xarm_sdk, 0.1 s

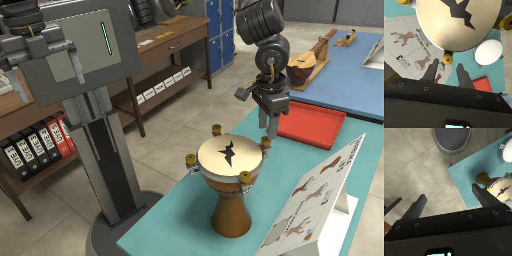R 360 -142 545, 0 0 -100, 0 100 0, 110. L 609 284 342, 0 0 -100, -91 41 0, 44. Base. Camera 989 -207 780, -69 45 -57, 60 79 -10
right.set_servo_cartesian([360.1, -141.7, 545.2, 179.9, 0.1, -180.0])
right.set_gripper_position(850)
left.set_servo_cartesian([608.5, 283.7, 342.3, 180.0, 0.0, -114.4])
left.set_gripper_position(342)
base.move(0.0, 0.0, 0.0)

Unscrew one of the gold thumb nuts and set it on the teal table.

right.set_servo_cartesian([359.6, -142.8, 545.2, 179.9, 0.1, -180.0])
left.set_servo_cartesian([608.2, 282.6, 333.8, 180.1, 0.2, -114.3])
